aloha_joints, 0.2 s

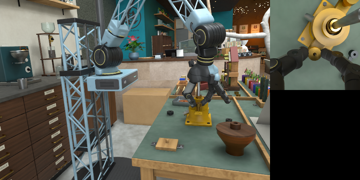R joints 21 33 -14 107 21 57 -77, 566 -260 106, -11 29 -95, 88 47 4, 21, tips 0 -24 175, 30 117 163, 0 20 177, -30 115 166. Torso joints 480. Camera 544 -1109 349, -28 94 -21, 96 27 -6
[0.375, 0.584, -0.243, 1.876, 0.372, 0.992, -1.341, 0.14, 0.000, -0.024, 0.175, 0.030, 0.117, 0.163, 0.000, 0.020, 0.177, -0.030, 0.115, 0.166, 0.480]

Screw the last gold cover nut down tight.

[0.377, 0.544, -0.289, 1.962, 0.548, 0.895, -1.070, 0.04, 0.000, -0.005, 0.168, 0.030, 0.109, 0.169, 0.000, -0.006, 0.166, -0.030, 0.109, 0.169, 0.480]
